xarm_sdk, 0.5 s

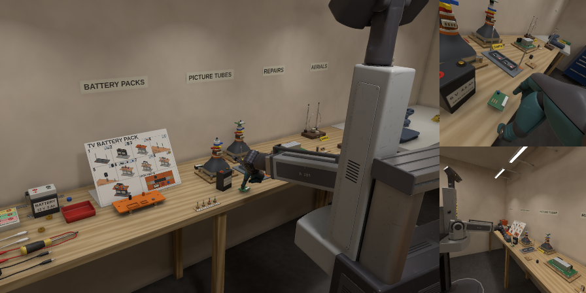R 633 97 862, 28 15 -95, 48 -88 0, 43, tips 15 5 122, 15 90 122, 6 36 87, -9 31 79, -18 32 70. Base. Camera -615 856 1603, 84 -41 -35, -43 -90 2
arm.set_servo_cartesian([632.5, 96.7, 862.4, 179.8, -18.6, 28.9])
arm.set_gripper_position(390)
arm.move_thumb(14.8, 5.3, 122.3)
arm.move_index(15.2, 89.9, 122.1)
arm.move_middle(6.0, 36.0, 87.1)
arm.move_ring(-8.8, 31.5, 78.7)
arm.move_little(-18.3, 32.0, 70.4)
base.move(0.0, 0.0, 0.0)

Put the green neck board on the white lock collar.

arm.set_servo_cartesian([653.8, 89.6, 847.0, 180.3, -18.4, 28.3])
arm.set_gripper_position(340)
arm.move_thumb(15.0, 9.7, 122.2)
arm.move_index(15.4, 84.5, 123.0)
arm.move_middle(6.0, 37.0, 86.9)
arm.move_ring(-9.1, 31.6, 77.5)
arm.move_little(-18.2, 32.0, 71.2)
base.move(0.0, -0.1, 0.0)
